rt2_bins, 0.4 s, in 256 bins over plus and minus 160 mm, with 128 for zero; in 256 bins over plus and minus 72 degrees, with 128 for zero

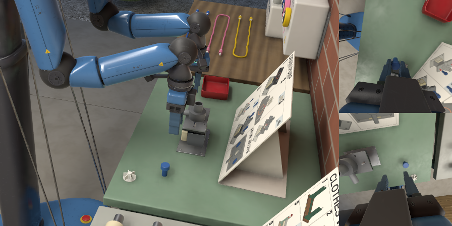R 450 -114 990, 0 0 -100, 0 -100 0, 44. L 455 155 964, 0 0 -100, 98 20 0, 24. Base. Camera 580 -1199 1717, -12 84 -53, 98 19 8

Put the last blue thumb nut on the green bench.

0 151 201 139 128 128 128 135 106 165 94 128 128 62 216 128 128 128
